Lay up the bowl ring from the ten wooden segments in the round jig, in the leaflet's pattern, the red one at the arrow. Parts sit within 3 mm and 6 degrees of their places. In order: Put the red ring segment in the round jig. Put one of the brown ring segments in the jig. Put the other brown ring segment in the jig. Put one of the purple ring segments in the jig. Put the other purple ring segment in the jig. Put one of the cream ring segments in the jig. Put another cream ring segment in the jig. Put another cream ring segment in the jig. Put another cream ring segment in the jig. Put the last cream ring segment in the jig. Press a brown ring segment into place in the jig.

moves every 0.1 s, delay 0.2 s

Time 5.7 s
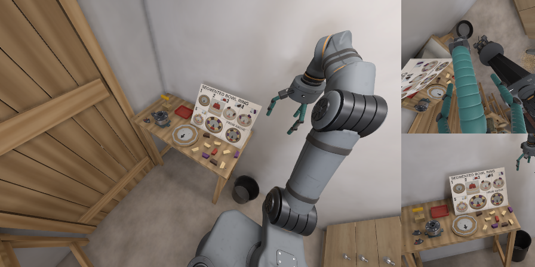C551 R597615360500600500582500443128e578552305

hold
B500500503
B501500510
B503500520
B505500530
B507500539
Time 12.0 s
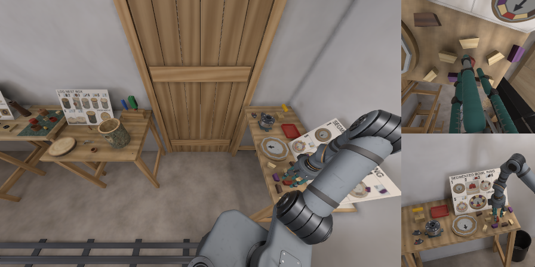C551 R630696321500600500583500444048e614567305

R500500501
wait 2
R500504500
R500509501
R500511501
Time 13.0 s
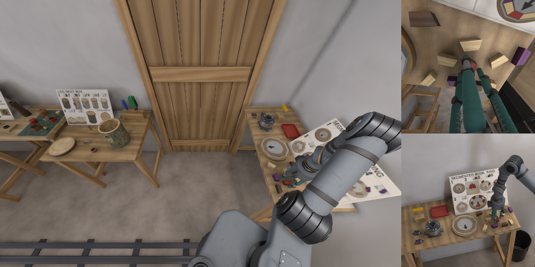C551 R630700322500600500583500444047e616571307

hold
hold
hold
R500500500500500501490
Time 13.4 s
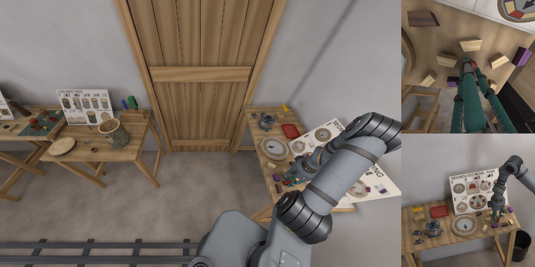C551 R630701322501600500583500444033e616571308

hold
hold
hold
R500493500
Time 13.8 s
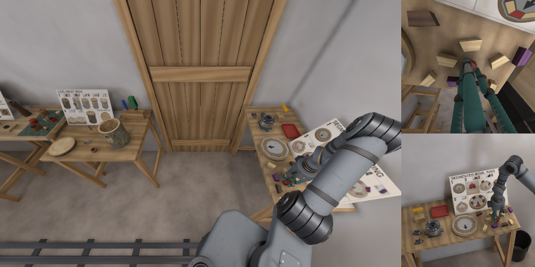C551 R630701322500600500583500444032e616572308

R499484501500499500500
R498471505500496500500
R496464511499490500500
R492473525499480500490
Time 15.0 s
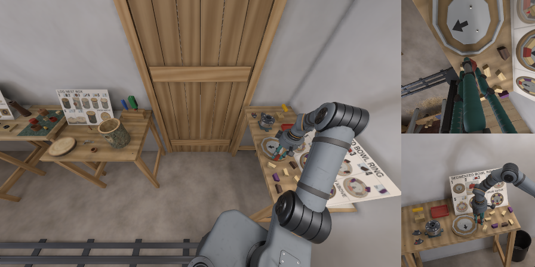C551 R619687359500600499590501543033e601572319

R488508542502468500500
R494510526502480500500
R497510514502489500500
R500506506
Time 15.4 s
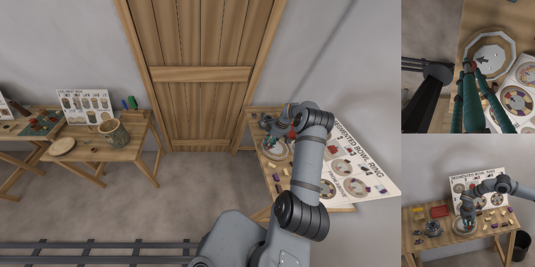C551 R613689377500600499558501581032e596585330

R501503501
R501501500
R500501500
R500501500
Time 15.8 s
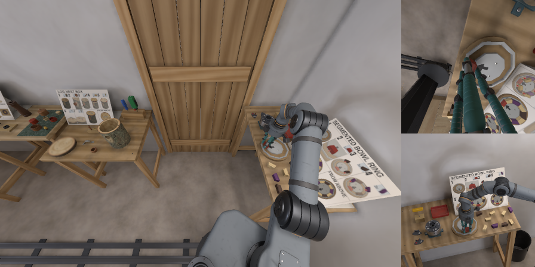C551 R612692381500600500550500587032e596589332

hold
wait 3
R501504500
R501507500
R501509500
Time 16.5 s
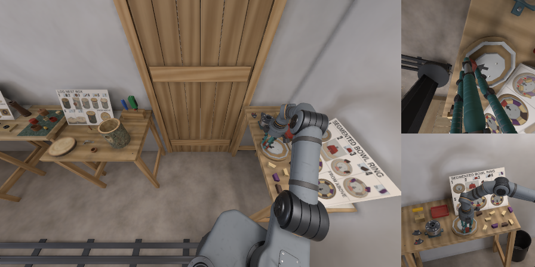C551 R612692381500600501550500586032e596589332

R501508500500500499500
R500506500
R499504500
R500503500
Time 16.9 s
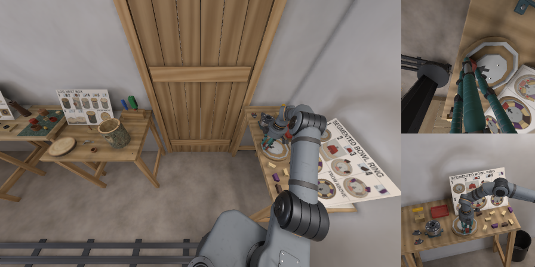C551 R613696381500600500551500586032e596592333

hold
hold
R500501500500500500514
hold
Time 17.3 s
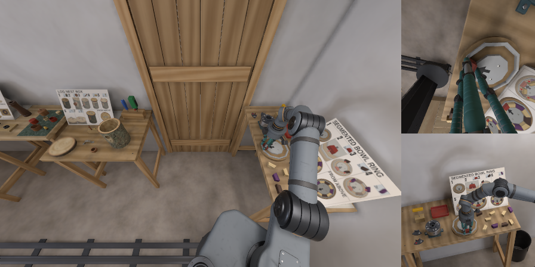C551 R613697381500600500550499586032e596592333

hold
hold
hold
hold
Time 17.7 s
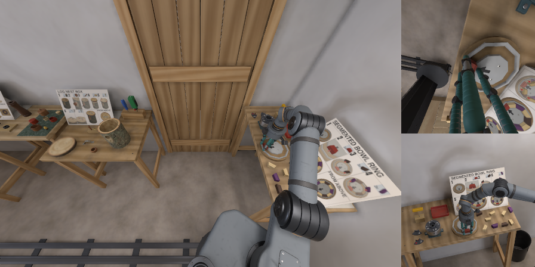C551 R613697381500600500550499586045e596592333

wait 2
R500492500
R500484498
R501477490500500501500
R501477479499500502500
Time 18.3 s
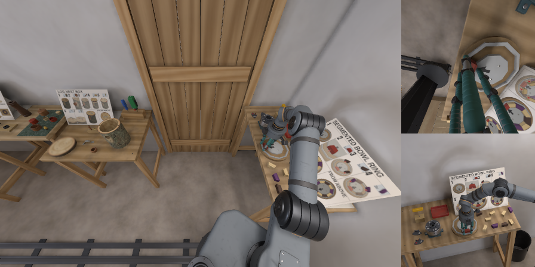C551 R612696381500600500550499586047e596591333

R501485464499500503500
R501495450500500503500
R501499440500500504500
R501500436499501505500
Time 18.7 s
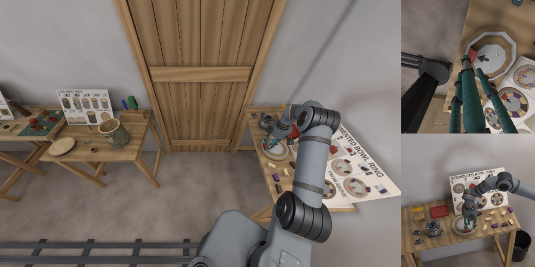C551 R613688375499600501550500586047e597580327

R501500435499501505500
R502501435499500505500
R501501435498500505500
R501503437498500505500
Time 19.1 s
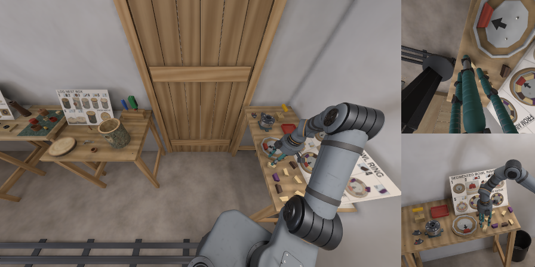C551 R613687346493600502551502586047e603567313

R501507444499500504500
R501511455499500504500
R500513471
R500514485
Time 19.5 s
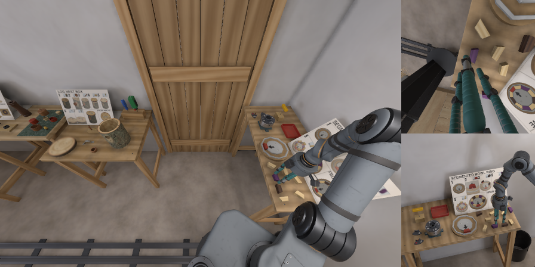C551 R614688323488599501551505586047e611561300

R499510494
R499505499
R500503500
hold
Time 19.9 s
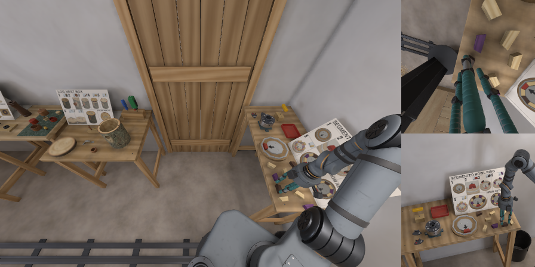C551 R614694312485599501551507586047e616564298

hold
hold
hold
R498504500
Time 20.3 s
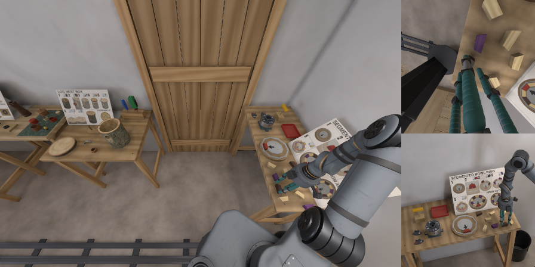C551 R614695312485599500551508586047e616564298

R497509500
R498511500
R499511500500500500479
R499507500e503507508
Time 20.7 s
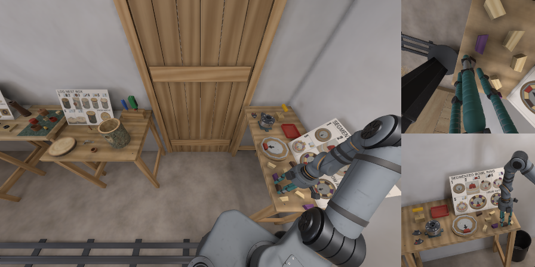C551 R613697312485599500551508586047e617566300

R499503500
R499501500
hold
hold
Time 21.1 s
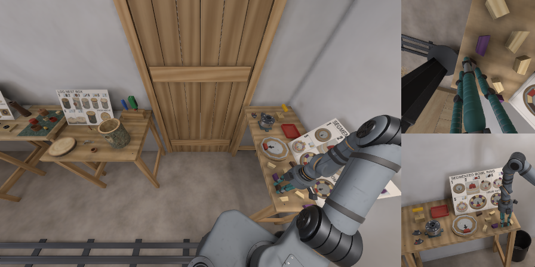C551 R613700312485599500551508586035e618569302

hold
R500501500500500501490
hold
hold
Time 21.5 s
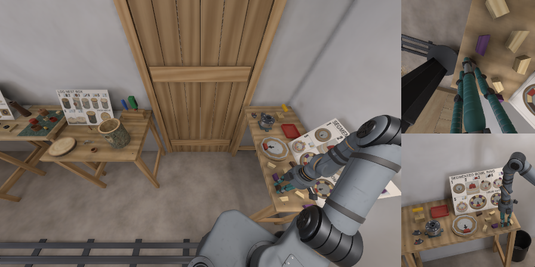C551 R613700312485599500551507586033e618568302

R499493500
R500484502500501500500
R501470505499504499500
R503463510499509499500
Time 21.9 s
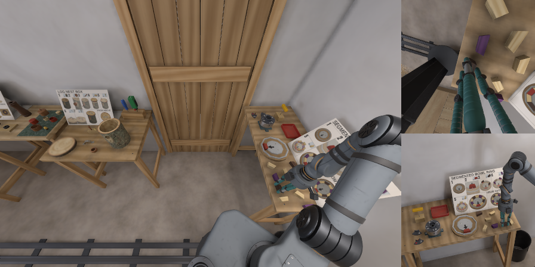C551 R612698312484599501551508586032e618568301

R508472520498520497500
R513487532497530497500
R517496542497537496500
R519499547498540496500
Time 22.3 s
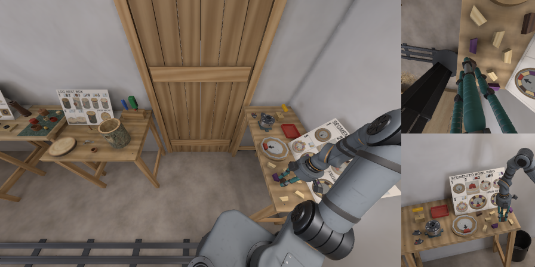C551 R615685318487599502568507573032e611558297

R518500548500543495500
R518500547501543495500
R519499547502543495500
R519499548502543496500
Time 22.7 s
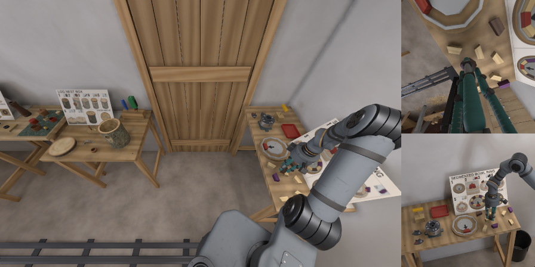C551 R623685337495600504598505521032e608562305

R519500548504544497500
R519500548505544497500
R519500548506543497500
R518500548506542497500
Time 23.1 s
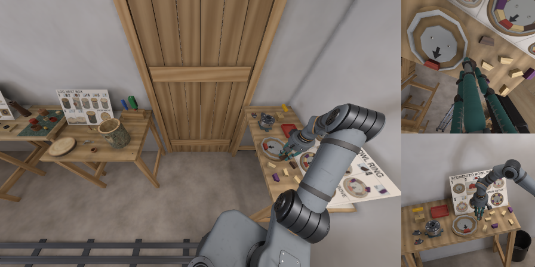C551 R631685357503600507591500458032e605570315

R519500548507542497500
R519501546508542498500
R516505541509537498500
R513508535508530498500
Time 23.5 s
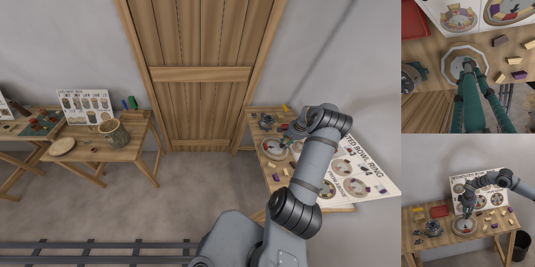C551 R639685378512599510549503413032e604582325

R509510523506519499500
R505510513504510500500
R503507505
R501504502
